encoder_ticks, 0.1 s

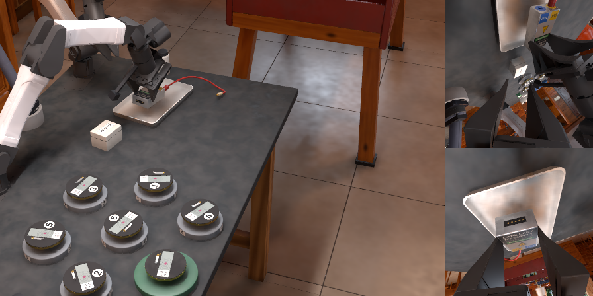R joints 53 38 67 52 74 -16, 329 111 71, 1 46 -89, -95 27 13, 56. L joints 33 -54 138 54 68 -78, 220 170 158, 33 -65 -68, 75 -26 61, 33. Camera 906 -1489 1115, -17 79 -59, 98 22 1
2650,2478,2811,2640,2895,1862,56,2423,1435,3615,2658,2827,1156,33

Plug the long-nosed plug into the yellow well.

2663,2500,2829,2587,2918,1860,46,2423,1434,3617,2659,2827,1156,33
